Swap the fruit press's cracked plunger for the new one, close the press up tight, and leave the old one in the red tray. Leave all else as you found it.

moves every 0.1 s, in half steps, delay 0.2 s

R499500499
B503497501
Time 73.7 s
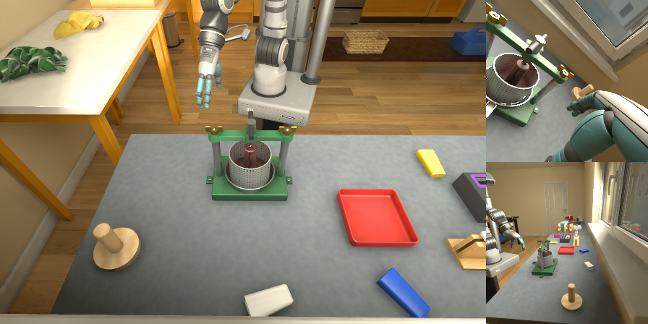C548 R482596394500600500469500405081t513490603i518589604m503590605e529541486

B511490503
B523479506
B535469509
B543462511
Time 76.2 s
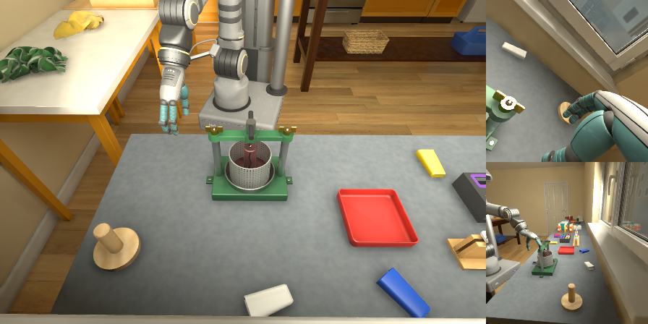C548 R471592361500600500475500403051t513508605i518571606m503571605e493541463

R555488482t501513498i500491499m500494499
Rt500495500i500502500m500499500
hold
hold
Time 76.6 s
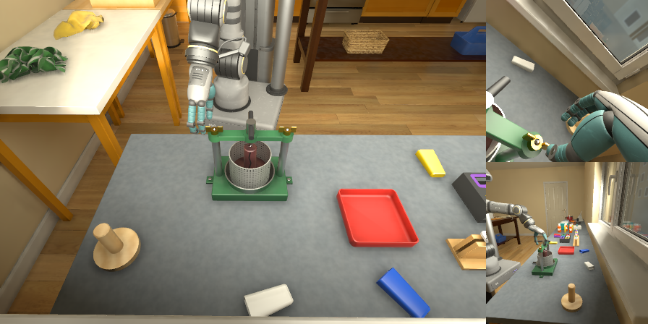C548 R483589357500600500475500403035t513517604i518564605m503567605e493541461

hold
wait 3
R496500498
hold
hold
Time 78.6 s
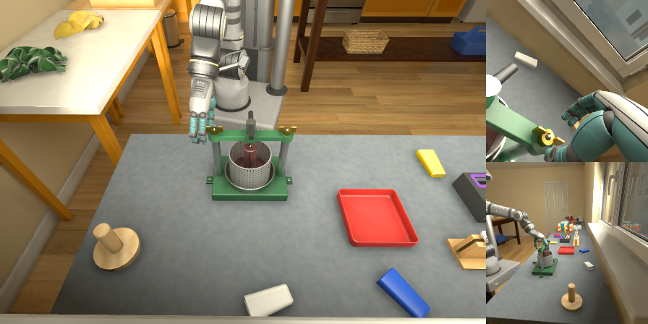C548 R480596357500600500475500403044t513511604i518567605m503568605e493541460

R515498449
R534498460t500504500
R544500475
R547500501500502500500t502506501
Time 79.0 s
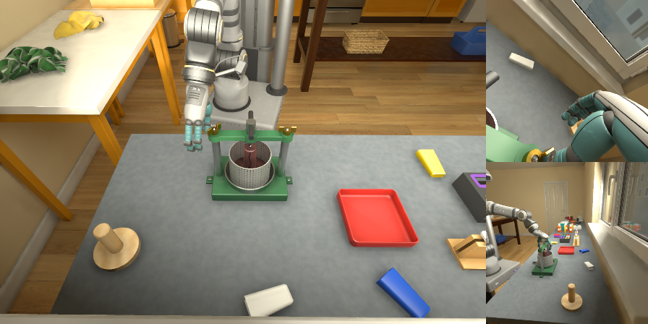C548 R481596349500600500475500403048t511507604i518567605m503568605e491541453

R540500521
R523500541t504502501
R503500552
R482500551t504497500
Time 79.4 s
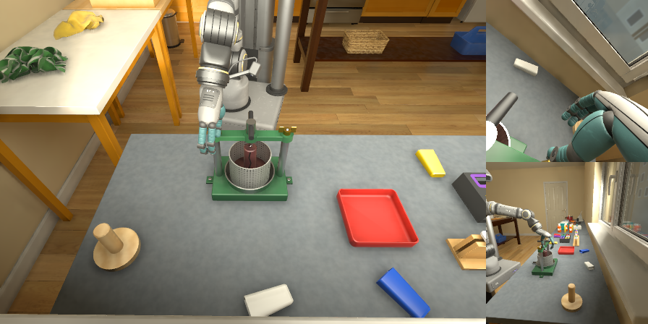C548 R488596351500600500474500403040t511515605i518567605m503568605e492541455

R464500542t502495500
R452500523500502500500t500494500
R448498503t497494500
R457498478
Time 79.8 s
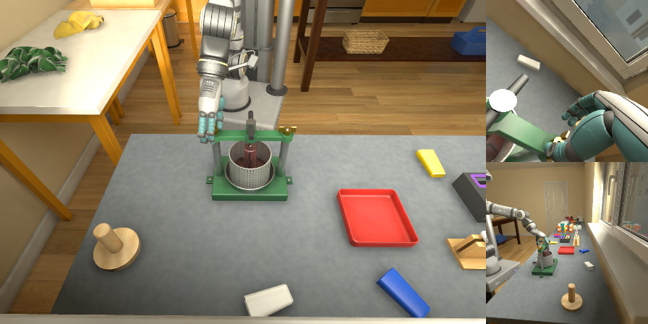C548 R484596358500600500474500404041t517514605i518567605m503568605e494541462

R470498460t494497500
R493500449
R511500447t494502499
R532500457t496505499
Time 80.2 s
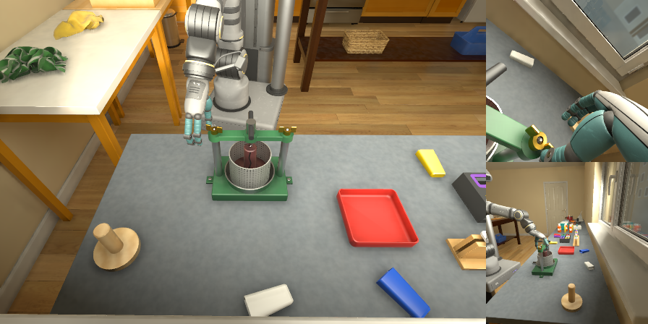C548 R479596354500600501473500404050t514505605i518567605m503568605e492541457

R544500472t498507499
R547498495t502508500
R542498517499502498500t504507500
R527500537t506505501
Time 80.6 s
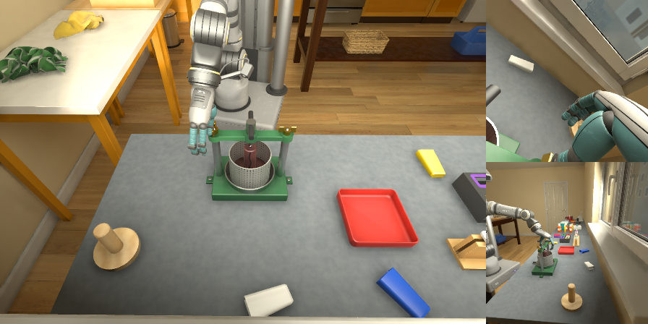C548 R485596348500600500473500404045t507510603i518567605m503568605e491542452

R509500549t507501501
R486500553
R468500546t505495501
R454500529t502493501
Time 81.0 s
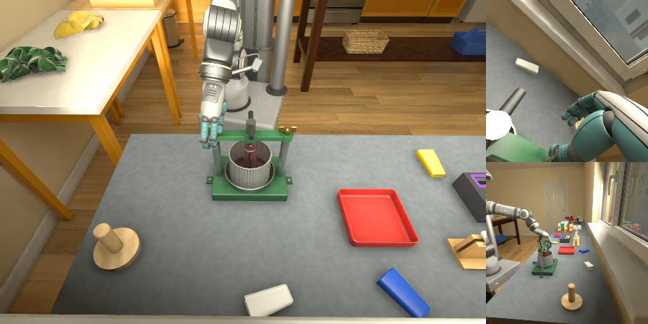C548 R488595355500600500473500404037t514518604i518567605m503568605e493541459

R448500509t498493501
R453500484t496494500
R466500464501502502500t494496500
R488500450t493499499
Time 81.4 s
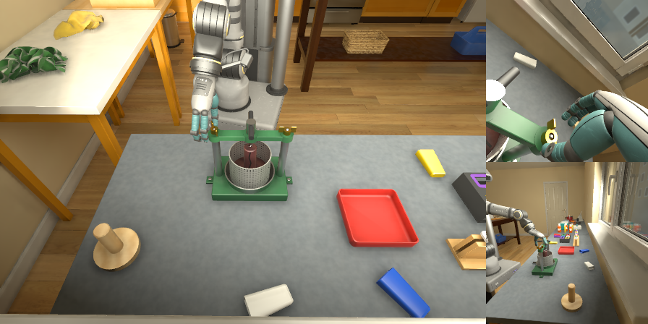C548 R481595358500600500472500404045t518510605i518567605m503568605e493541461

R509500447t493502499
R528500455t495505500
R542500469t498507500
R547500491t501508500
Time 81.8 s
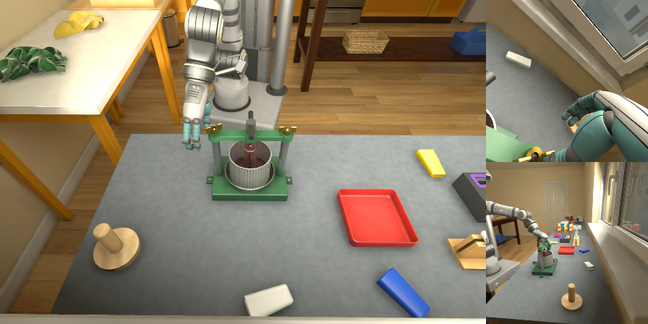C548 R481596350500600501471501404050t509505604i518567605m503568605e491541453

R544498513t504507500
R530500535499502498500t506505500
R513500548t506502501
R490500552t506499501
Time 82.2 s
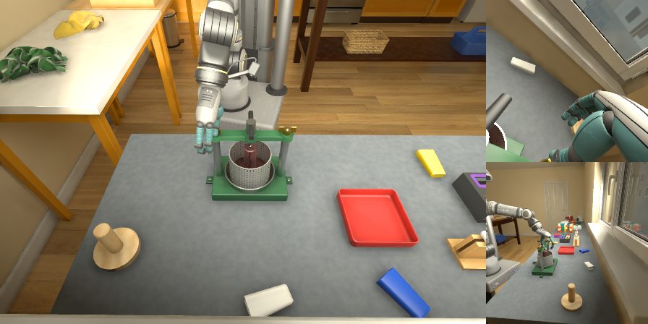C548 R487595350500600500471500404040t509515604i518567605m503568605e492541454

R472500548t504496501
R457500532t502494501
R449500513t498493500
R452500488t496494500
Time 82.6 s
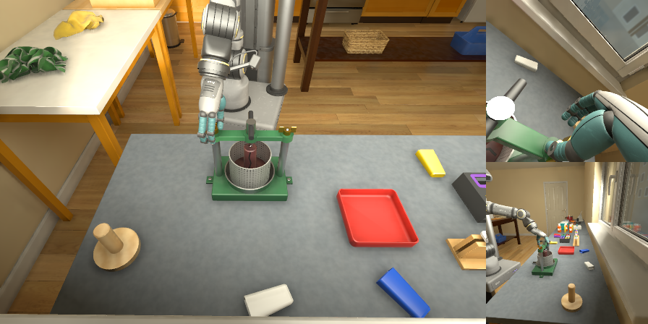C548 R485595358500600500471500404040t518515605i518567605m503568605e493541462

R461500467t495495500
R482498453500502500500t494498500
R503498446t494501500
R525498452t495504499
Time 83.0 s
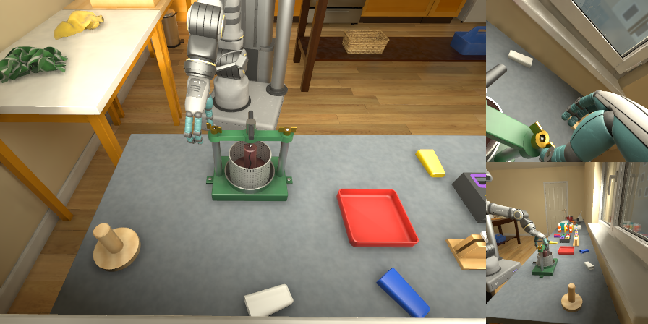C548 R479595355500600500471500404049t515506605i518567605m503568605e492541458

R538500464t497507500
R546500486t500508500
R545500508t503507500
R534500529t506506500
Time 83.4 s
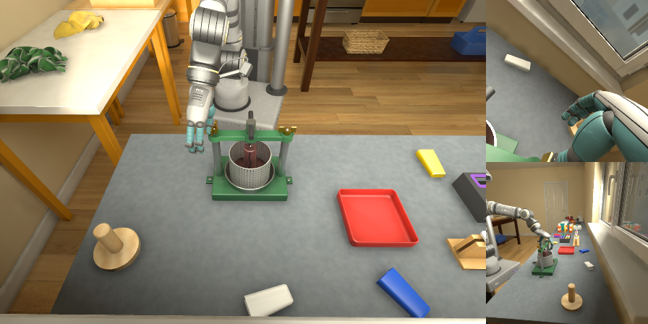C548 R484595348500600500470500405046t506509604i518567605m503568605e491542452

R516500546t506502500
R496500552500502500500t507499500
R477500552t506496501
R460500537t503493501
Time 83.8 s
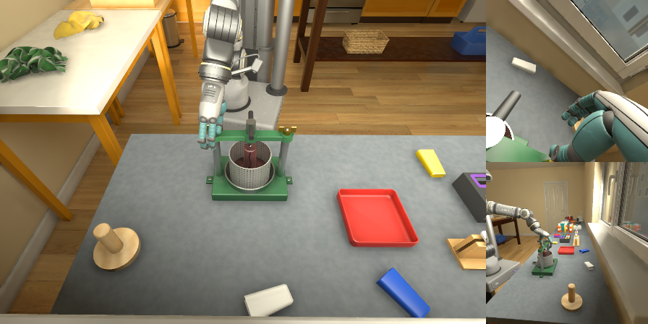C548 R487595354500600500470500405037t513518604i518567605m503568605e492541458

R451500519t499492501
R451500493t496493500
R461502480t494495500
R487502493t493498500
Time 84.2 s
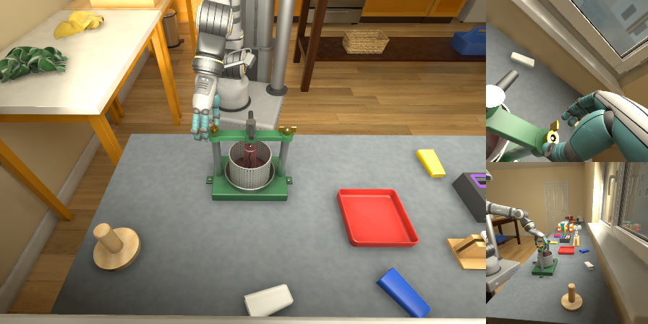C548 R481595358500600500469500405045t519510605i518567605m503568605e493541462

R514504514t493501500
R537502530t494503500
R544502526t498503500
R534502516t501503500
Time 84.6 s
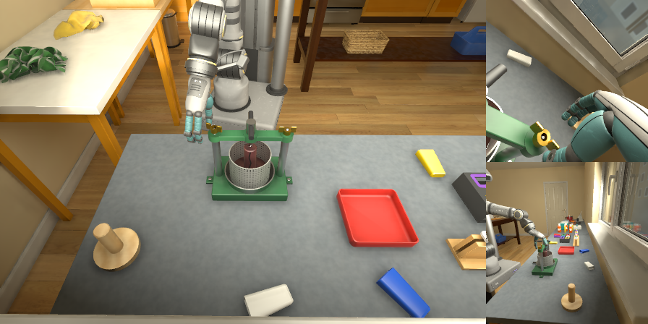C548 R482595359500600500469500405047t511508604i518567605m503568605e493541462

hold
hold
hold
hold
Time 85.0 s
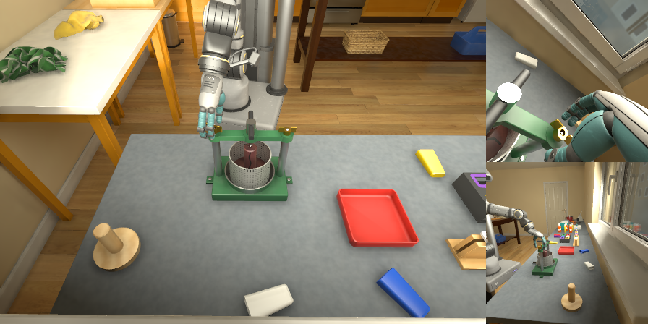C548 R486596361500600500469500405044t512511604i518567605m503568605e494541465

R497498497500508500500t501505500i500495500m500495500
R497498497500514500500
R499498496500514500500i500495500
R499500498t500504500i500495500m500496500
Rt500504500i500495500m500496500
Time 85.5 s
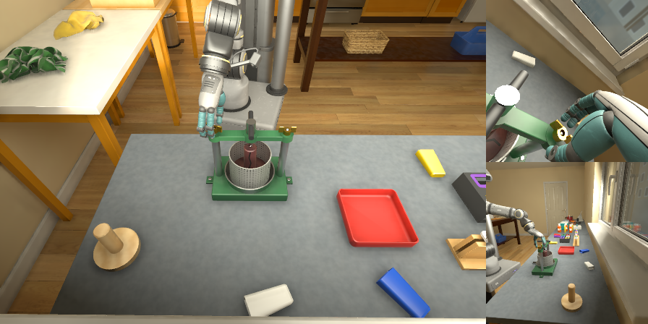C548 R486596361500600500464500407036t513515604i518563605m504563605e494541464

Rt500504500i500495500m500496500
Rt500504500i500495500m500496500
Rt500504500i500495500m500496500
Rt500504500i500495500m500496500
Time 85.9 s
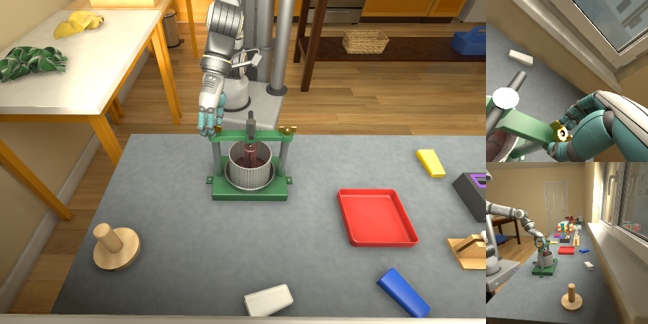C548 R486596361500600500463500407027t513519605i518557605m504559605e494541464

Rt500505500i500495500m500496500
Rt500505500i500495500m500496500
Rt500504500i500495500m500496500
Rt500505500i500499500m500496501
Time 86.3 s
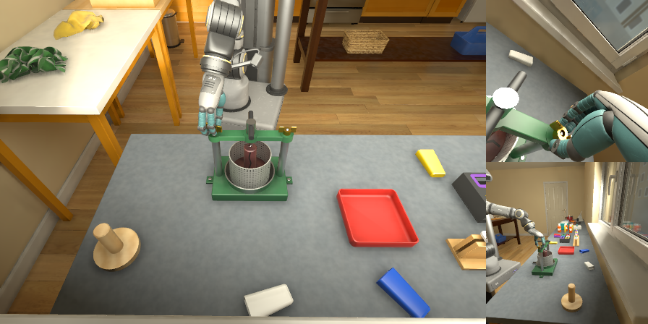C548 R486596361500600500463500407017t513524605i518552606m504554605e494541464

Rt500505500m500496501
Rt499500500m500495500
R499500498t500503499i500496499m500499499
Rt500508497i500493498m500498498
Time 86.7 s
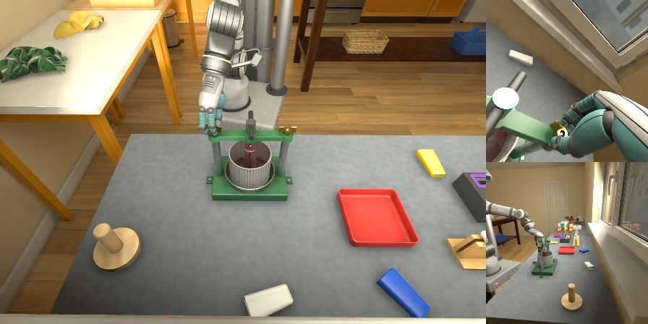C548 R486596361500600500463500407013t513526605i518551606m503551606e494541464

R499500498500494500500t501511496i499491497m500497498
R500500500500462500500t500511497i499493498
R498500501502424499500
R498500501500394500500i500493498
R497500500500386500500i500492497
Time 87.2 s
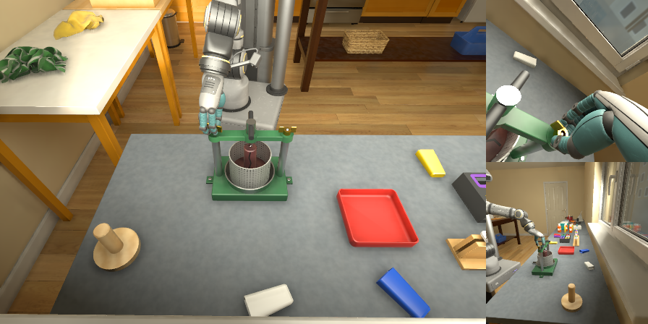C548 R486596361500600501479501402010t514528604i517551606m503551605e493541465

R497498497497402500500t500510497i500490497m500496499
R497496497499426498500t500512496m500496498
R499490498500446500500i499491497m500495498
R495480497500460500500t501513496
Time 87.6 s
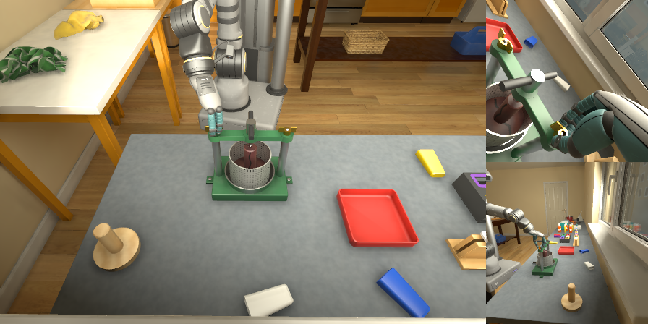C548 R486596361500600500536500407010t513527605i518549605m503550605e490541460

R473466486
R446458471
R425488461
R418532456500502500500
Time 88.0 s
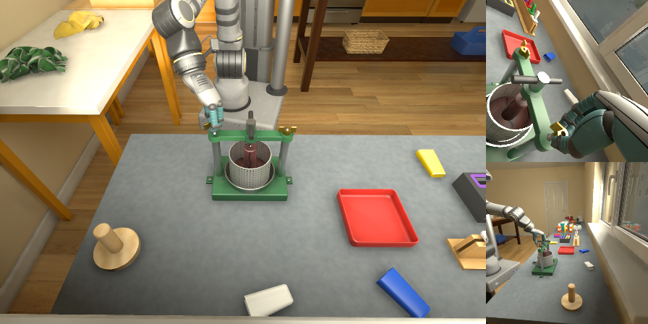C548 R483591359500600500552500414010t513527604i518549605m503550605e489541455

R433586464500504500500
R452618475500506500500
R470636485
R478640489501506502500
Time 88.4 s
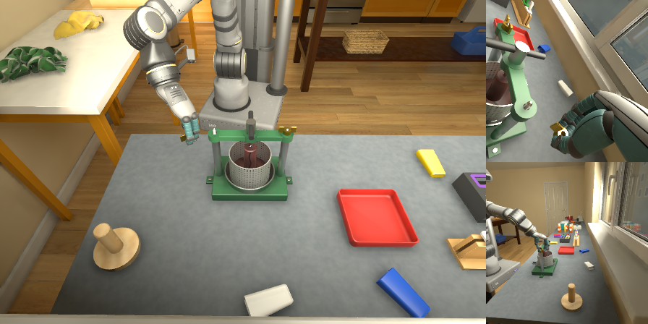C548 R471601353501600500550500414010t513527604i518549605m503550605e487543444

R482642491
R482640491498504501500
R485628494498504501500
R486608496
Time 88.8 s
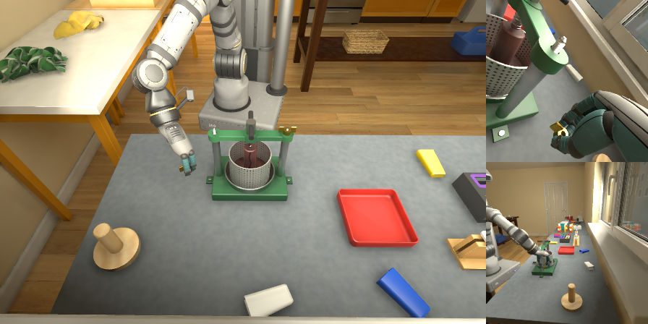C548 R468624351500600501548501412010t513527604i518549605m503550605e484546436

R492580496500502500500
R494556499
R499530498
hold
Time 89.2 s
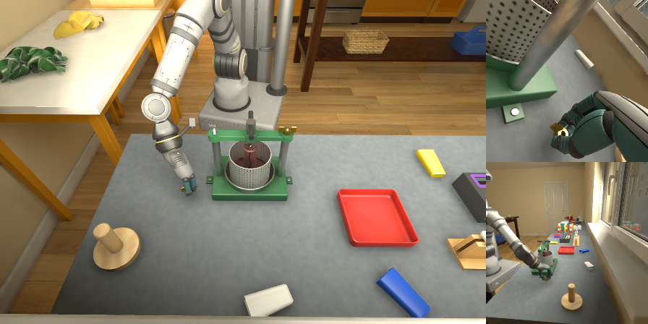C548 R466640350500600500547500412010t513527604i518549605m503550605e481550429

R500502500
hold
hold
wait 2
R500498500
